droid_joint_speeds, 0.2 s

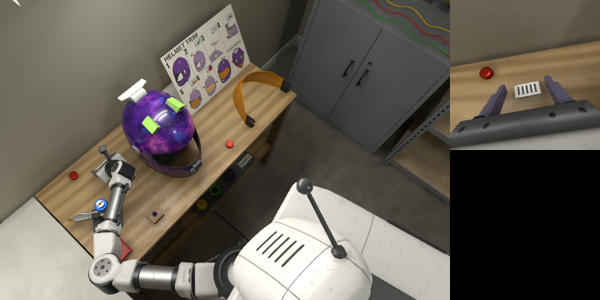R joints -33 77 105 90 -31 -55 105, 910 -137 787, 71 -7 -70, -10 -99 0, 78. Torso joints 650. Base. Camera 260 133 2083, 19 -41 -89, -86 -51 5

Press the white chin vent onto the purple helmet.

[0.03, -0.08, 0.04, -0.09, 0.09, 0.06, -0.03, 0.29, 0.000, 0.000, 0.000, 0.00]
